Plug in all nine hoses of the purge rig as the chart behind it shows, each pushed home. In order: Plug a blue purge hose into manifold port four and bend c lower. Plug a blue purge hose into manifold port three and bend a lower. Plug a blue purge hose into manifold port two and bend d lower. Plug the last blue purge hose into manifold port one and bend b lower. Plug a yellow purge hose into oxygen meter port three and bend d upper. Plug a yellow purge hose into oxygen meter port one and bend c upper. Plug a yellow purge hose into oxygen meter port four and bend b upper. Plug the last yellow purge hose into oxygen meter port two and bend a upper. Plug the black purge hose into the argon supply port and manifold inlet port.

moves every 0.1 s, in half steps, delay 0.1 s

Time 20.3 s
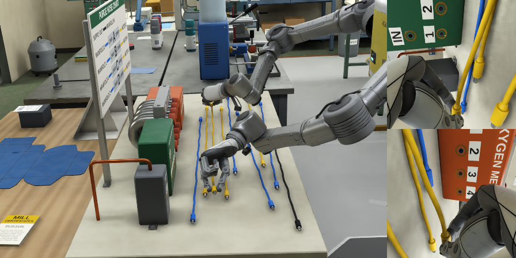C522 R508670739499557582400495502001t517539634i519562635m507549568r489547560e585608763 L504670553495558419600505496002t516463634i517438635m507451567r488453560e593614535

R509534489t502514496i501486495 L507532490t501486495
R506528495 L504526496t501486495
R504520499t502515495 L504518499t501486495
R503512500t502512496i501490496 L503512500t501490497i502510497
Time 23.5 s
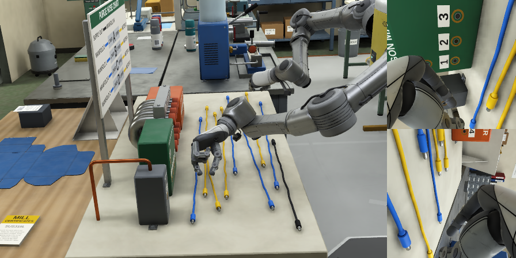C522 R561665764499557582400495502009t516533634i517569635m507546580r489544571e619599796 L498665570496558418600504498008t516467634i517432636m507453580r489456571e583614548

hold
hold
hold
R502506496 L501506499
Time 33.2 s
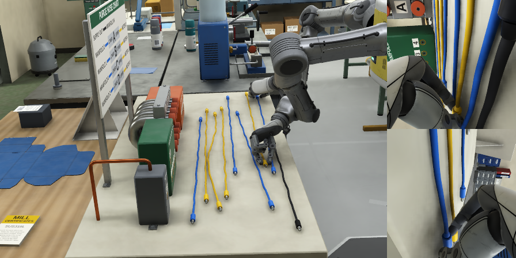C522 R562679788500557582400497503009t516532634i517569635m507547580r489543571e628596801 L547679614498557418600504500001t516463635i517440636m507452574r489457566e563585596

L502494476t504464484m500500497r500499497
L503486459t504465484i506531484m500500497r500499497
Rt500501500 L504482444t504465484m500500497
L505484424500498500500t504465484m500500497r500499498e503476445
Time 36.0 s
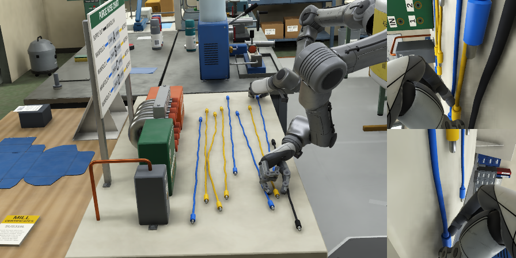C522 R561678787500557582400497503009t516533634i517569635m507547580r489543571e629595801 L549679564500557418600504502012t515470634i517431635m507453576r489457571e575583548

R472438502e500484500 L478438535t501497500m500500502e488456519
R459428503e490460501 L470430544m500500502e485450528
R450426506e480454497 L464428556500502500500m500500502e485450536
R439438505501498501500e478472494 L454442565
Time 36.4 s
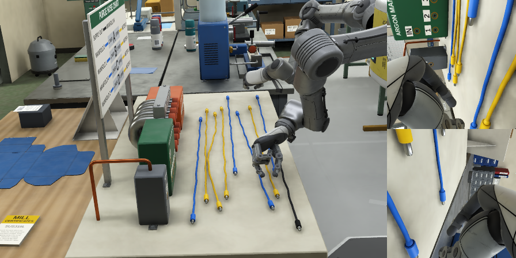C522 R553664789500557582400496503008t516533634i517569635m507547580r489543571e627586802 L543664574499558418600504502009t516468634i517431635m507453579r489457571e572571554

R433460505e469490488 L448460574500502500500
R428486505e462506483 L444486580500504500500
R428508505e454520477 L447510581
R439526505 L454526568500504500500
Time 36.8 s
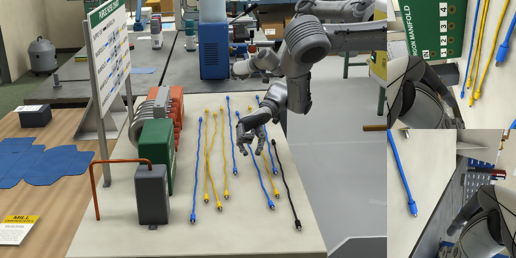C522 R539657790500557582400496502008t516533634i517569635m507547580r489543571e622585800 L532657588498558418600504501009t516468634i517431635m507453580r489457571e568569564

R453532503 L465534553
R470530501 L479534533
R483526500 L490528518501502501500
R493516498 L496514507
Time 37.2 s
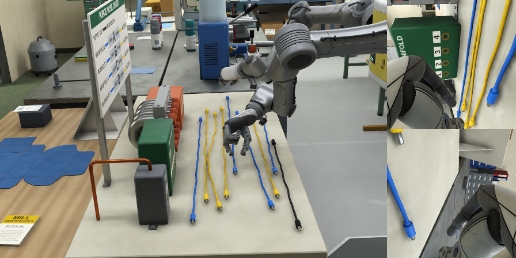C522 R528664791500557582400496503008t516533634i517569635m507547580r489543571e615591795 L524664601497557418600503499009t516467634i517431635m507453580r489457571e565576576

R501504499 L500506500501502501500
L503500497
hold
L501500499
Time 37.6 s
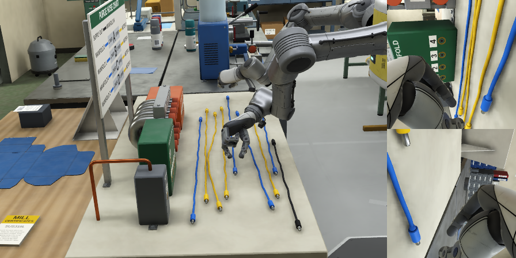C522 R527666791499557582400496502008t516533634i517569635m507547580r489543571e614592795 L523666602496557418600504498009t516467634i517431635m507453580r489457571e564578577

R503508494 L501510501
R503520492 L501522504500502500500
R505536490 L501536504
R506544492 L501546501499502501500e499536520
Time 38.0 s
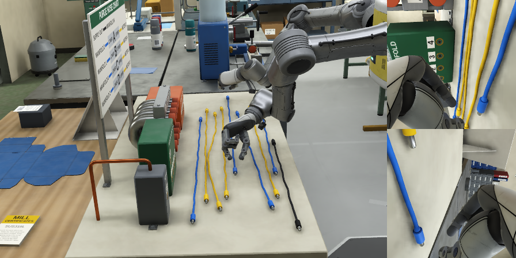C522 R527669791499557582400496502008t516533634i517569635m507547580r489543571e614594794 L523669603496558418600504498009t516467634i517431635m507453580r489457571e564580578

R503540494 L503542500e499532520
R502530496499500501500 L503532500
R503520497 L504522499
R503510500t500502500 L502512496t500499500i500501500
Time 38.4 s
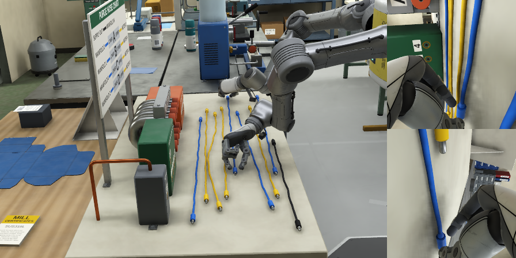C522 R527678790499557582400496502008t516533634i517569635m507547580r489543571e612600792 L523678603495557418600504497009t516467634i517431635m507453580r489457571e564587581

R503504500t501505500i500496500 L502506496t500496500i500505500
L502502496
Rt501505500i500496500 Lt501495500i501505500
Rt501506499i500496500 Lt501495500i501505500
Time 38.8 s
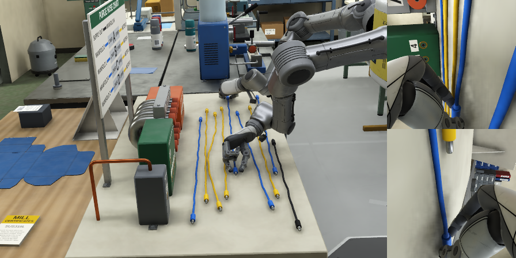C522 R528679790499557582400496502005t516535635i517566635m507547580r489543571e612601792 L523679603495557418600505497006t516466634i517435636m507453580r489457571e564588581

Rt501507499i500496500 Lt501494500i501505500
Ri500495500 Lt501493500i500501500
Rt501508498i501495499 Lt501487496i501511496m500500499r500500499
Rt502519494i503484494m500500498r500501498 Lt503476490i504522490m500500497r500500497
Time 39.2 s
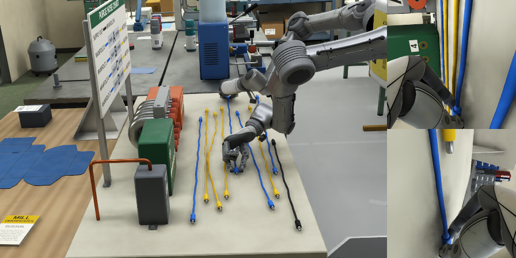C522 R527679790500557582400496502003t516536635i517563636m507547580r489543571e612601792 L523679603495557418600504497004t516465636i517437636m507453580r489457571e564588581

R501496501t504530488i505475488m500500496r500500497 L502498496t504467485i506530485
R500488500t504534485i505472486r500500497e499488501 L502490496t504468486m500500497r500500497
R499476499t504531487i505474488m500500497r500500497e497482503 L503482500t504469486m500500497r500500497
R503464497t502522492i503482492m500500497r500500497 L503466500t503475490i503522490m500500497r500500497
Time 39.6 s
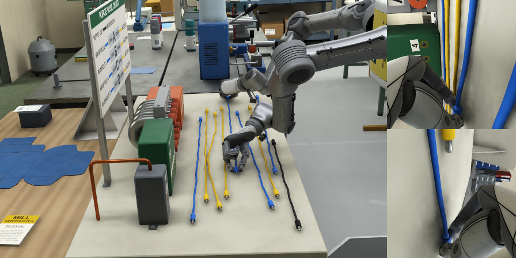C522 R527678790499558582400496502000t516538635i518561635m507547576r489543568e612599792 L522678603495557418600504497001t516463634i518439635m507453576r489457568e564586581

R506460495t502516495i502487495m500500497r500500497 L504460499t502484495i502514495m500500497r500500497
R504460496t501516495m500500497r500501497 L504462499t501485495i502513495m500500497r500499497
R503476497t502516495m500500497r500501497 L501478499t502485495m500500497r500499497
Rt501516495m500500497r500501497 L500492500t502484495m500500497r500499497
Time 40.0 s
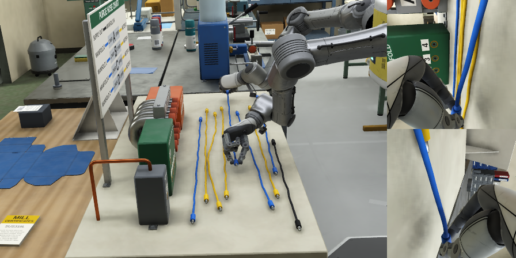C522 R527671789499558582400496502001t516538635i517562635m507547573r489544565e613595794 L523671603495557418600505497001t516463634i517439635m507453573r489456564e564582579

Rt502516495m500500497r500501497 Lt502485495m500500497
Rt502516495m500500497 Lt502485495m500500497r500499498
Rt502516495m500501498r500501498 Lt501484495m500499498
R504496499t502516495m500501498r500501499 L506498497t501484495m500499498r500498499
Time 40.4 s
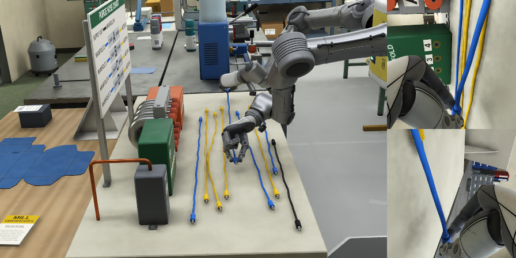C522 R527670789499558582400496502001t516537635i518562635m507547570r489545561e613595794 L522670604495557418600505497002t516463634i517439635m507452569r489455561e564582579

R516492499t502516495r500501499 L518494496t501485495e500494500
R531486498t502516495 L533488497t501484495e500492497
R550484497t502516495 L550486497t501484495e502494490
R565488496t502516495 L565490496t501484495e502500490
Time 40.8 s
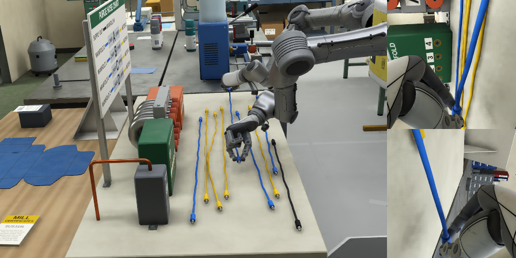C522 R530669789499558582400496502001t516537635i518562635m507548568r489546560e615593795 L526669604494557418600505496002t516463634i517439635m507451568r489453560e564580578

R578492498t502518494i502484494 L578494495500498500500t502483494i503516494e502506493
R585494497t503521493i503481493 L586496495t502480493i503519493e498498510
R591496497501500499500t503524491i504478491 L592498496t502477492i504521491
R591500497t503527489i504475489 L591500497t503474490i505524489e490464559
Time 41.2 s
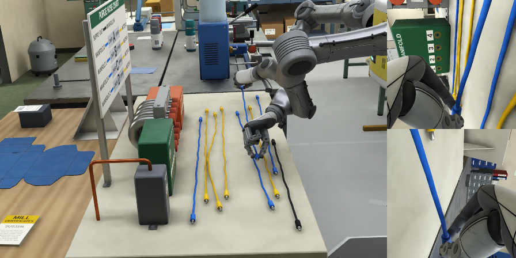C522 R546667789499558582400495502001t516538635i517562635m507548568r489546560e624590800 L542668603494558418600505497002t516463634i517439635m507451567r489453560e564580577

R579498497t503529488i503472487 L582500497t503471488i505527487e488444583
R565496499500500500500t504531486i500469484 L567492498t503468486i504529485
R551490499t504531486 L552490497t504468486
R534484495t505531486 L536488494t503469486e498490513
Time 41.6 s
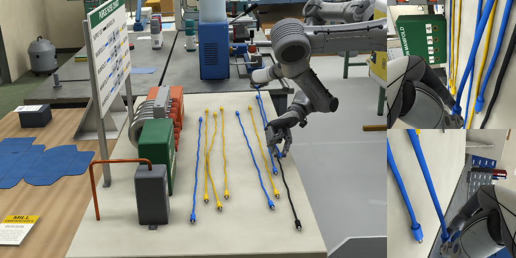C522 R563667789498558582400495501000t517539634i519562636m507548568r489546560e634587804 L560667603494557418600505496001t516463634i518439635m507451567r489453560e563574588

R510478493501496499500t504528488i504473487 L511482495500502500500t503472488i504527487
R487474493499492499500t503520493i502481492m500501499 L489474500500508500500t501480493i502519492r500500499
R469478485499484499500t503515495i502485494e494478500 L470478501500516497500t501486496i501514495
R458488479499476499500 L458488499500524497500t501485496
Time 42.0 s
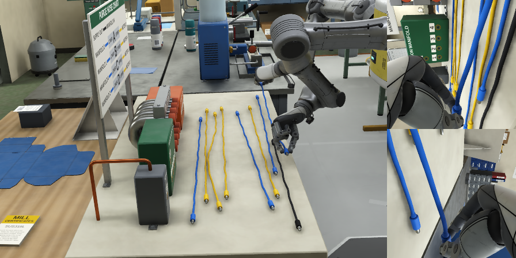C522 R566663788496558582400496498001t517539634i517562636m507548567r489546560e637583805 L562663603492557419600505494001t516463634i518439635m507451567r489453560e563570589

R444492476499468499500t503516495i503483494m500500501 L446494498501532499500t502483495i503516494
R436494473499464499500t503520493i503480492 L438496498501536499500t502480493i504519492r500500501
R434494468499462499500t504523491i504477490 L435496498503538497500t502477491i504522490e508474456
R433496461497462497500t504526490i505475489 L436496500503538497500t503474490i504525489e511490430
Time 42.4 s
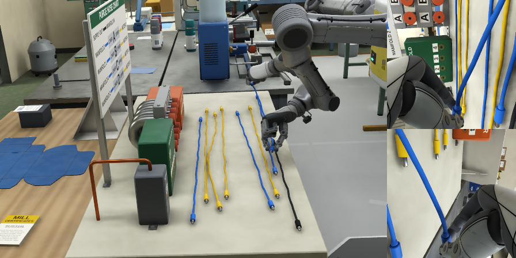C522 R553661783479558578403497476001t516538635i517563636m507549567r489546560e635581805 L550662603475558422596503472002t516463635i518439636m507451567r489453559e564563585

R434494450497462497500t504529488i505472487 L438496498501538499500t503472488i502527487e515506417
R435494440499460499500t505532486i506470485 L436496497501538499500t504469487i503530485e519506413
R435494432499460499500t505531486 L436496497503540497500t504469486i506530485e525506413
R436494423499462499500t505531487 L439494500503540497500t504469487e529510412
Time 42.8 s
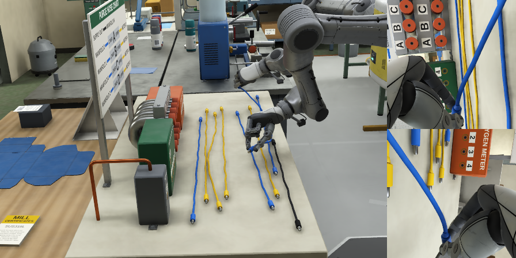C522 R538661772459560569414499450001t517539634i518562635m507549568r489546560e630581803 L535661604456559432584501447001t516463634i517439635m507451567r489453560e567562569

R440494416497464497500t505531487i506469485 L442494500501538499500t504469486e531518419
R443492413497464497500t505531487 L443494498501536499500t504469487e532518423
R447492409499466499500t505531486 L448494497501534499500t504469487e532520432
R450494407500468497500t504531486 L453494497501532499500t504469487e530520441
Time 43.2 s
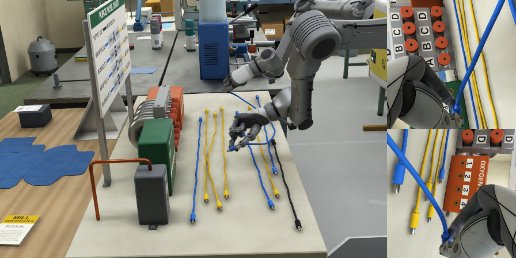C522 R521660752442561553433501426001t517539635i517562635m507549568r489546560e618584798 L519660605439560448564499423001t516462634i517439635m507451567r489453560e575565549

R455494405500472497500t504531486 L458494499501530499500t504469487e527518450
R459492404500474500500t504531487 L460494499501526499500t503469487e524524458
R463492403500474500500t504531487 L463494499501526499500t503469487e519522468
R465494401499476499500t504531487 L466494499501526499500t503469487e516516474
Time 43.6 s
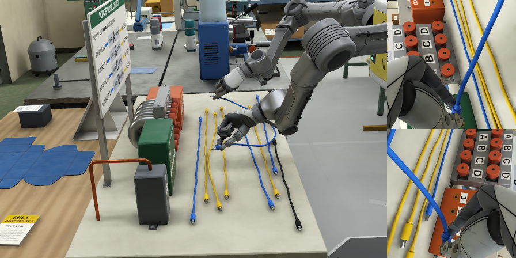C522 R511659730433562540450502413001t517539635i517562635m507549568r489546560e606586790 L509659606430561462547498412001t516462634i517439635m507451567r489453560e580569540

R466496400499476499500t504531486 L467496500501524499500t503469487e512516481
R467498401500476497500t504531486 L467498500501522499500t503469487e507518487
R467498401501478499500t504531486 L469498502501522499500t503469487
R467498401500480500500t504531486 L472498502500522500500t503469487
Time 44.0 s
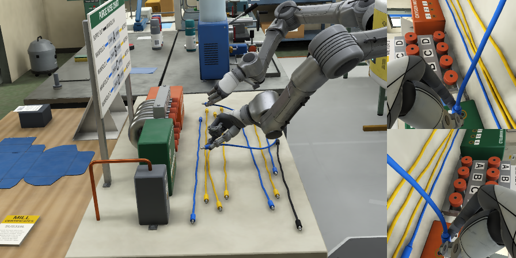C522 R504659711428563529465503407001t517539635i517562635m507549568r489546560e596587782 L502659606426561473532498405001t516462634i517439635m507451567r489453560e582571537

R469500400499478499500t504531487 L473500501500522500500t503469487
R469500400500478497500t504531487e445506431 L472500502500522500500t503469487
R470502402501478499500t504531487e447504426 L470502501499522499500t503469487
R470502404500480500500t504531486e453508426 L472504502499522499500t503469487
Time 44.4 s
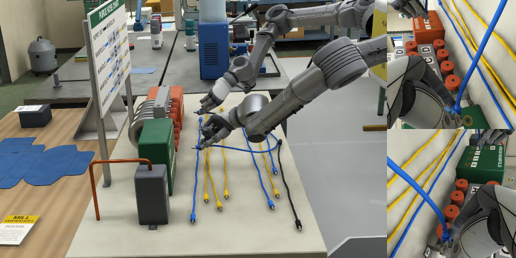C522 R495660685425564516482504402001t517539635i517562635m507549568r489546560e581589764 L494659608422562487514497401001t516462634i517439635m507451567r489453560e585582534

R473504416500482500500t504531486 L474504502500518500500t503469487
R479502429500484500500t504531486 L479502501500514500500t503469487
R486500447500488500500t504531486 L486500502500512500500t503469487
R491500464499492499500t504531486 L493500504500510500500t503469487e508556509
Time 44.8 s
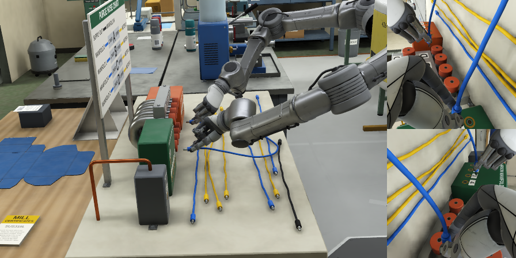C522 R489661669423564508494505400001t517539635i517562635m507549568r489546560e576590754 L489660608422562496502496400001t516462634i517439635m507451567r489453560e587594532

R495498483t503524491i504476489 L497498503t503469487e507540507
R499498496500498500500t502515495i503484494m500500499 Lt502473489i505527487e500520508
Rt502514495 Lt501481493i503520492r500500499
Lt500486495i502515494
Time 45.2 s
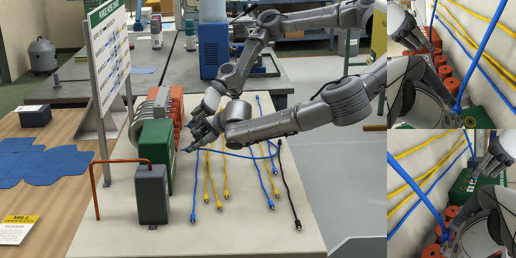C522 R487661663424565505498505400001t517539635i521562636m507549568r489546560e574590749 L487661608422563499498496400001t516462634i517439635m507451567r489453560e589600533

Ri501485494 Lt501486495
Lt501485495
R503498503 L503496503t501484496i503514495r500500501
R503498506 L503494506t501484495
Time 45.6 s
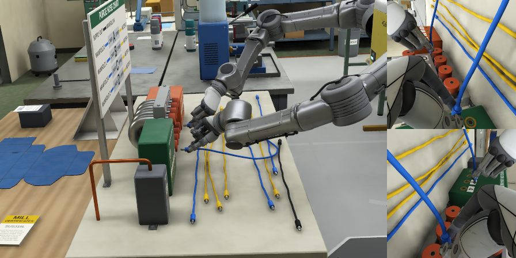C522 R487661663424565504498505400002t516537635i517562635m508549567r489546560e574590749 L487661608422562499498496400002t516464634i517439635m507451567r489453559e589600533

R504498504 Lt501484495
Lt501485495
Lt500485495
L504498502t500485495
